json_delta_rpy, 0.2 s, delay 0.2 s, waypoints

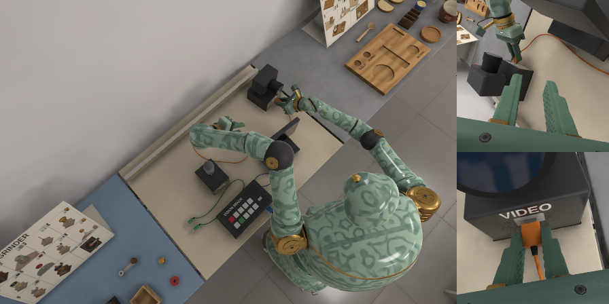R 729 50 889, 60 46 -66, 60 -80 -1, 20. L 533 302 1112, 26 -74 -62, -48 46 -75, 26. Base. Camera 84 411 2129, 34 -4 -94, -22 -97 -4

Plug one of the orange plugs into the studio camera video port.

{"right": {"position": {"x": 4.7, "y": 2.9, "z": 0.3}, "rotation": {"roll": 0.4, "pitch": -0.7, "yaw": 0.0}, "grip": 0.00}, "left": {"position": {"x": 1.5, "y": -0.5, "z": -1.3}, "rotation": {"roll": 0.4, "pitch": 0.2, "yaw": -0.4}}, "base": {"forward": 0.0, "left": 0.2, "turn_left": 0.1}}
